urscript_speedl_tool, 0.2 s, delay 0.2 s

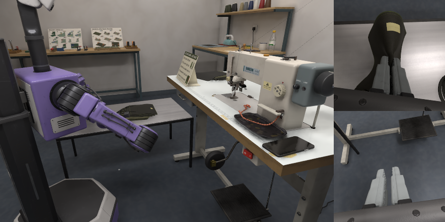R -173 567 1008, 73 64 24, 31 0 -95, 13. L -632 498 1544, -4 79 62, 100 0 6, 8. Base. Camera 1127, -1 38 93, 100 1 0

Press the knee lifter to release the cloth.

speedl(in_tool([0.000, 0.000, 0.000, 0.00, 0.00, 0.00]), a=5) # right
rq_move(220) # right
speedl(in_tool([-0.115, -0.001, 0.089, -0.02, 0.02, -0.01]), a=5) # left
rq_move(239) # left
set_base([0.000, 0.000, 0.00])
